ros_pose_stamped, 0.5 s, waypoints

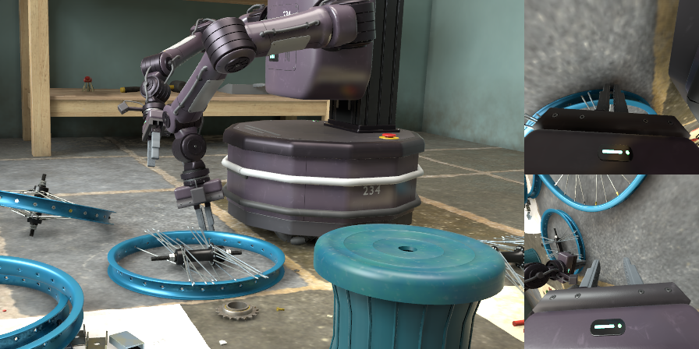R 404 -200 162, 16 52 -84, -3 -85 -53, 42. L 337 66 24, -19 20 -96, -91 34 25, 7. Camera 857 1514 456, -41 -90 -18, -91 41 4
right_pose: {position: {x: 0.4036, y: -0.1998, z: 0.1625}, orientation: {x: -0.958, y: 0.038, z: -0.073, w: 0.273}}
right_gripper: {position: 0.0424}
left_pose: {position: {x: 0.3374, y: 0.0661, z: 0.0243}, orientation: {x: 0.557, y: -0.819, z: -0.136, w: 0.022}}
left_gripper: {position: 0.0065}

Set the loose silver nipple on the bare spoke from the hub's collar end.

right_pose: {position: {x: 0.4034, y: -0.1996, z: 0.1629}, orientation: {x: -0.959, y: 0.038, z: -0.073, w: 0.273}}
left_pose: {position: {x: 0.3356, y: 0.0692, z: 0.0224}, orientation: {x: 0.573, y: -0.817, z: -0.049, w: -0.045}}
left_gripper: {position: 0.0043}
